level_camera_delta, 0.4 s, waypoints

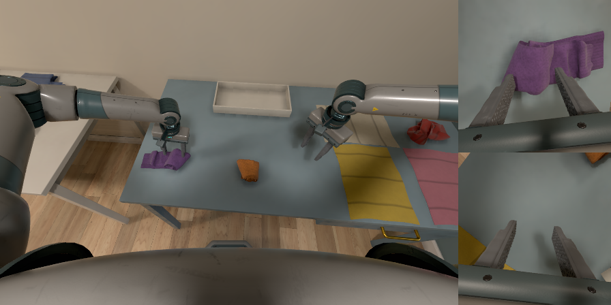R 312 593 377, 0 100 1, -54 -1 84, 60. L -242 695 429, -17 98 0, -98 -17 4, 67. Base. Head 0 58. Camera 1581, 0 85 53, 100 0 0

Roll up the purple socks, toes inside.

R500500500500500500500 L530515503501513505509 B500500500 E501500
